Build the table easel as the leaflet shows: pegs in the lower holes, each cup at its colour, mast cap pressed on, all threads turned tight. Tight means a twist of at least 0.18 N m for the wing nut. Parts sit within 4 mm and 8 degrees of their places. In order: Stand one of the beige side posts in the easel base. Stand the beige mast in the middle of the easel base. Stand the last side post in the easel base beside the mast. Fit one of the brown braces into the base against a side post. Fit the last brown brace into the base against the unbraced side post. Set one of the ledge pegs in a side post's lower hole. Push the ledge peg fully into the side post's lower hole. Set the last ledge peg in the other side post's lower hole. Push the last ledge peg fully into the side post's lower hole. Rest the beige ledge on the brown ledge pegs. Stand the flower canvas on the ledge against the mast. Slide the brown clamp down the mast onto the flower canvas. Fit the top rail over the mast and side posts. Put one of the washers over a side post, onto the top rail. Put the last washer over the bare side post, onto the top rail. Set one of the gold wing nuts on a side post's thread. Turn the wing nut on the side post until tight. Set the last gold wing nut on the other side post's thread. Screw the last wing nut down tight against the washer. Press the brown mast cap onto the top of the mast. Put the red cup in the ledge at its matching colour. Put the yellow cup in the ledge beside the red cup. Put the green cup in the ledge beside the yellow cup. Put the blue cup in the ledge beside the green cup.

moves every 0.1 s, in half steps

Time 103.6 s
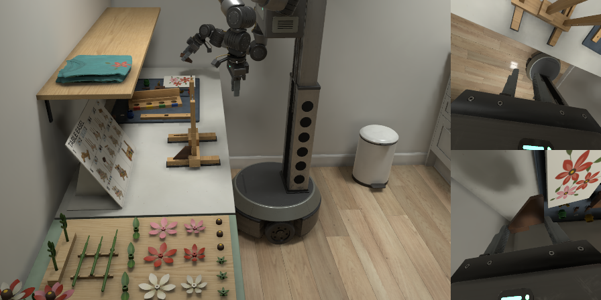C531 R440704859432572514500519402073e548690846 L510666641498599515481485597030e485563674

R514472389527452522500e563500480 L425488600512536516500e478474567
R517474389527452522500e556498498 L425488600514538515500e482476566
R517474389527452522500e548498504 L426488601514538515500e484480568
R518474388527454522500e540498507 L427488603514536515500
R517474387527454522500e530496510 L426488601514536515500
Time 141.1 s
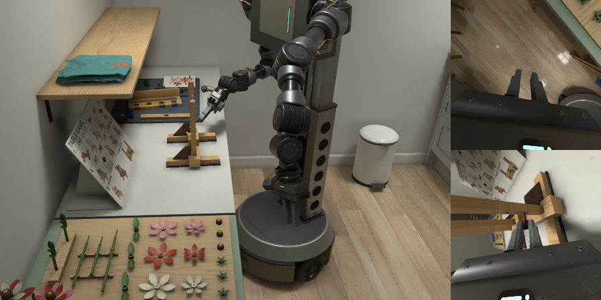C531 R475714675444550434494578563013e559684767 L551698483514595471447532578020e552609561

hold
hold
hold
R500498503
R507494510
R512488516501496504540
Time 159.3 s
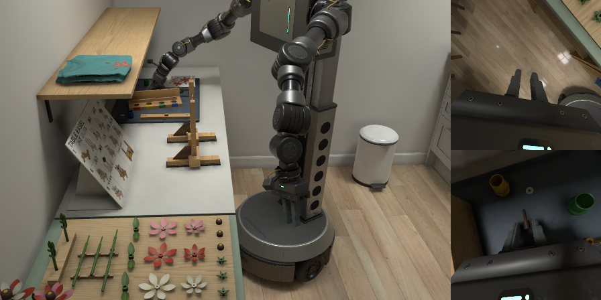C531 R394735805438579496495501600026e493651817 L551698483514595471447532578020e552609561

hold
hold
hold
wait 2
R500492500
R500482500
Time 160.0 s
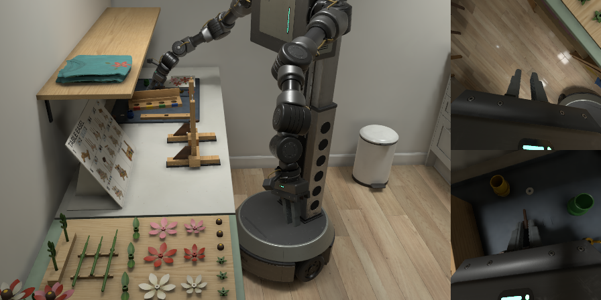C531 R394734805438579497495500600013e493651817 L551698483514595471447532578020e552609561

R502466499
R502452493
R506438478501500502500
R514434459504500502500
R522436436505500504500e513484518
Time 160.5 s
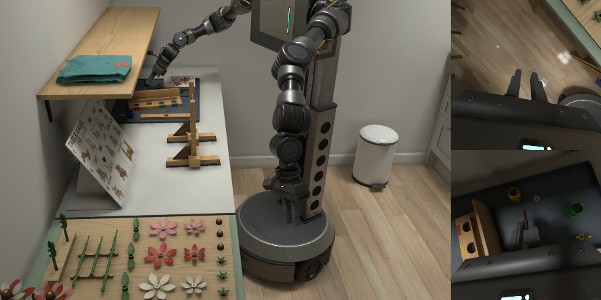C531 R396720799437578498495498600013e494644824 L551698483514595471447532578020e552609561

R530446417504500502500e512498506
R541462406503500500500e509512496
R548476401
R557492396
R562502393497498500500
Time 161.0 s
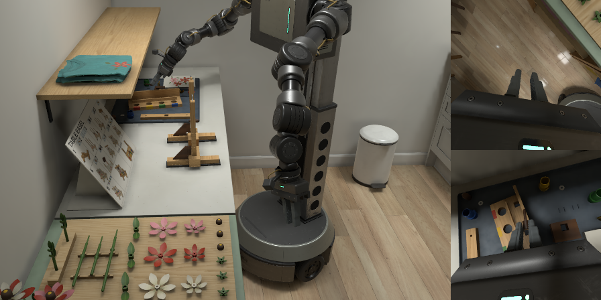C531 R408712773437577500495496600013e497647823 L551698483514595471447532578020e552609561

R567510394496496498500e520550470
R573512394496496498500e522554466
R575510398496496495500e519552463
R578510401496496495500e518550461
R579508402498494494500e517546459
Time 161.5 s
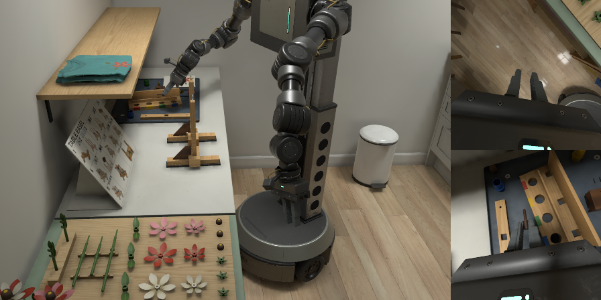C531 R428715746439579495492500600013e502660813 L551698483514595471447532578020e552609561

R583510404500492493500e510538460
R578508408500492493500e485520466
R577508409500492493500e442498474
R581508408500492493500e412484464
R584510409500492493500e420498445
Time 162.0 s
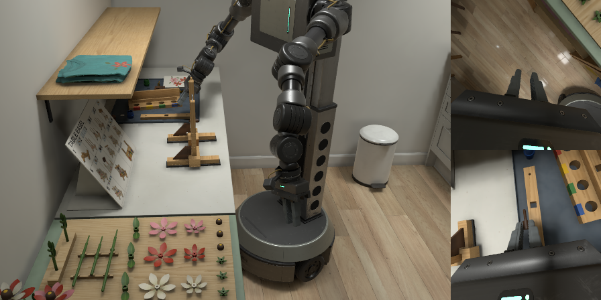C531 R449716721445583492485500599013e491663804 L551698483514595471446532578020e552609561

R587512406498492491500e456526425
R589510402498492491500e490548414
R591510401501492492500e507554407
R587508403501492492500
R583508404500492493500
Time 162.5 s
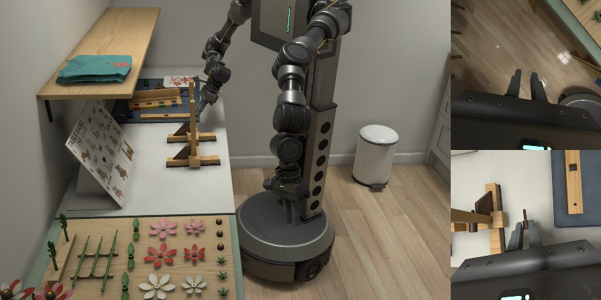C531 R472719696452587488478502598013e486673782 L551698483514595471447532578020e552609561

R582506403498492491500
R573500397497492490500
R566496392493492488500
R548490385487496490500
R532486380482500493500
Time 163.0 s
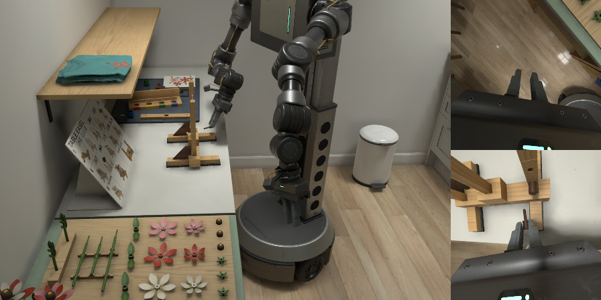C531 R488718667460589480474510596013e495683755 L551698483514595471447532578020e552609561

R516484375476508501500
R505484371469516506500
R498486371466522511500
R496486372465524514500
R488486391468522514500
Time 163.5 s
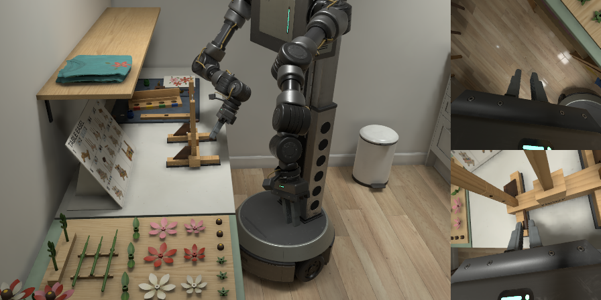C531 R488714634447577464487535593013e480670724 L551698483514595471447532578020e552609561

R483488418476516511500
R481492452485510506500
R483496481
R488500497
hold
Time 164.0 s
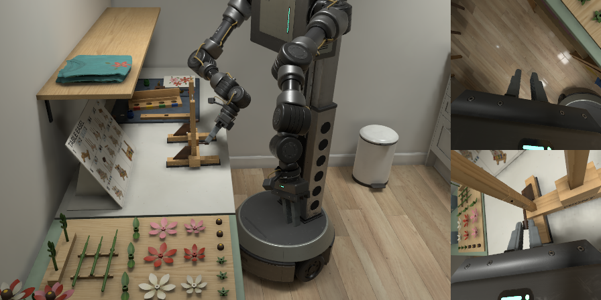C531 R485713625442571461491542590013e476662711 L551698483514595471447532578020e552609561

hold
hold
hold
R496500505500494503500
R494500505500490503500
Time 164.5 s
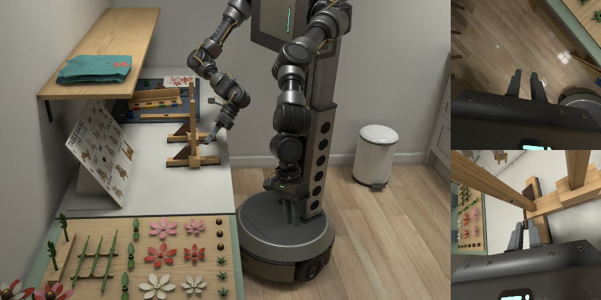C531 R484713625442570459488542590013e475662712 L551698483514595471447532578020e552609561

R492498503
R494498499500496500500
R494500499
R494500499500500500500
R494500499
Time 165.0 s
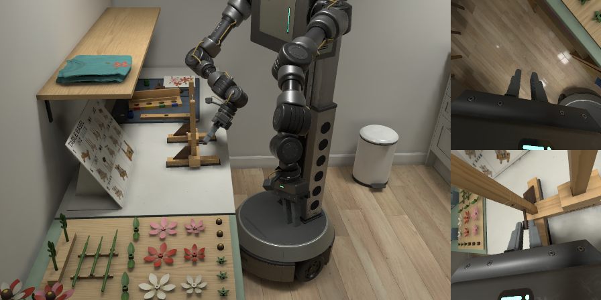C531 R483713625443570458486542590013e473660713 L551698483514595471447532578020e552609561

R493500500
R493500500
R493500500
R493500500
R500500500500500500500
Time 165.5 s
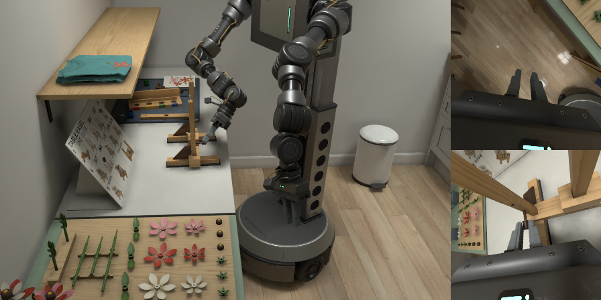C531 R482713625443571458486542589013e473661713 L551698483514595471446532578020e552609561

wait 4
R498500501
hold
hold
hold
R496500501
R493500500
